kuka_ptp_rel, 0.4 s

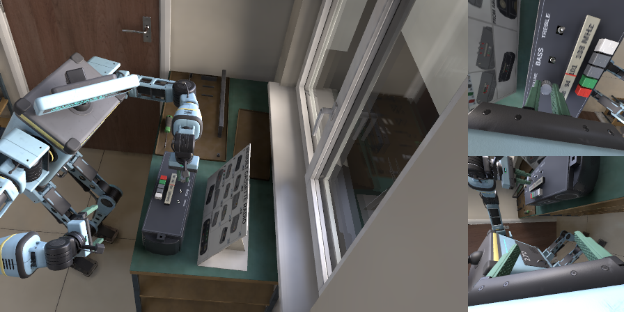R joints 108 89 -67 110 149 -80 -3, 393 -327 233, -5 85 -52, 37 -47 -80, 108. L joints 127 16 -86 86 -86 96 -4, 536 42 143, 1 1 -100, -96 -27 -1, 21. Torso joints 336. Base. Camera 939 -900 1461, -15 65 -75, 92 36 13

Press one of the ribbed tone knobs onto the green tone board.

R: PTP_REL {A1 0.03, A2 0.01, A3 0.03, A4 0.11, A5 -0.02, A6 0.05, A7 0.09}
L: PTP_REL {A1 0.00, A2 0.76, A3 0.06, A4 0.69, A5 0.04, A6 0.04, A7 -0.06}
L: GRIP(12.5)
